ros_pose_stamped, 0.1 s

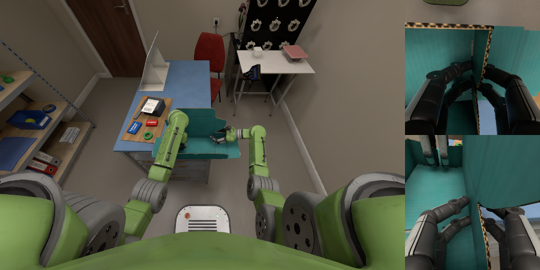R 546 -59 869, 20 90 -39, 98 -14 16, 6, tips 18 -11 145, 18 10 144, -18 10 145, -18 -8 143. L 477 142 859, 1 13 -99, 0 99 13, 0, tips 18 9 146, 18 -6 146, -18 -7 146, -18 7 147. Base. Head 0 57. Camera 99 0 1567, 54 0 -84, 0 -100 0
right_pose: {position: {x: 0.5463, y: -0.0595, z: 0.8690}, orientation: {x: -0.599, y: -0.578, z: -0.461, w: 0.307}}
right_gripper: {position: 0.0056}
right_thumb: {thumb_x: 0.0182, thumb_y: -0.0113, thumb_z: 0.1451}
right_index: {index_x: 0.0184, index_y: 0.0103, index_z: 0.1442}
right_middle: {middle_x: -0.0184, middle_y: 0.0097, middle_z: 0.1446}
right_ring: {ring_x: -0.0184, ring_y: -0.0083, ring_z: 0.1431}
left_pose: {position: {x: 0.4767, y: 0.1415, z: 0.8590}, orientation: {x: 0.000, y: 0.998, z: 0.067, w: 0.007}}
left_gripper: {position: 0.0000}
left_thumb: {thumb_x: 0.0182, thumb_y: 0.0095, thumb_z: 0.1464}
left_index: {index_x: 0.0184, index_y: -0.0056, index_z: 0.1459}
left_middle: {middle_x: -0.0184, middle_y: -0.0069, middle_z: 0.1456}
left_ring: {ring_x: -0.0184, ring_y: 0.0074, ring_z: 0.1470}
base: {forward: 0.0000, left: 0.0000, turn_left: 0.000}
head: {pan: 0.002, tilt: 0.998}

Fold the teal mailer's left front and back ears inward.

right_pose: {position: {x: 0.5458, y: -0.0607, z: 0.8605}, orientation: {x: -0.601, y: -0.578, z: -0.457, w: 0.309}}
right_gripper: {position: 0.0111}
right_thumb: {thumb_x: 0.0182, thumb_y: -0.0153, thumb_z: 0.1461}
right_index: {index_x: 0.0184, index_y: 0.0143, index_z: 0.1462}
right_middle: {middle_x: -0.0184, middle_y: 0.0147, middle_z: 0.1456}
right_ring: {ring_x: -0.0184, ring_y: -0.0143, ring_z: 0.1461}
left_pose: {position: {x: 0.4744, y: 0.1426, z: 0.8526}, orientation: {x: 0.000, y: 0.998, z: 0.068, w: 0.000}}
left_thumb: {thumb_x: 0.0182, thumb_y: -0.0165, thumb_z: 0.1314}
left_index: {index_x: 0.0184, index_y: 0.0284, index_z: 0.1219}
left_middle: {middle_x: -0.0184, middle_y: 0.0280, middle_z: 0.1216}
left_ring: {ring_x: -0.0184, ring_y: -0.0306, ring_z: 0.1210}
